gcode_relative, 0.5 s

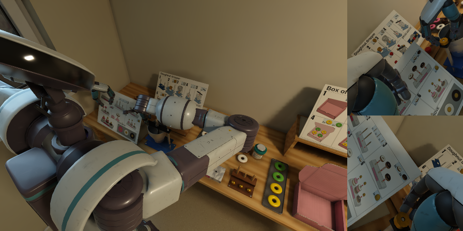R 441 197 1021, 1 1 -100, 72 70 1, 33, tips 22 32 153, 30 86 155, 6 84 154. L 343 445 1101, -1 0 -100, -91 42 1, 28, tips 21 -34 153, 30 -82 155, 5 -82 155. Base. Camera -7 -417 1775, 53 47 -70, 63 -78 -4

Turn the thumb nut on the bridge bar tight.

T1 G91 G1 X-0.6 Y1.8 Z-0.3 A0.0 B0.0 C0.0 S31.8
T1 M100 (index) 0.0 0.0 -0.3
T1 M100 (middle) -0.1 1.2 1.0
T2 G91 G1 X0.0 Y0.0 Z0.0 A0.0 B0.0 C0.0 S28.4
M100 (base) -0.1 0.2 0.0
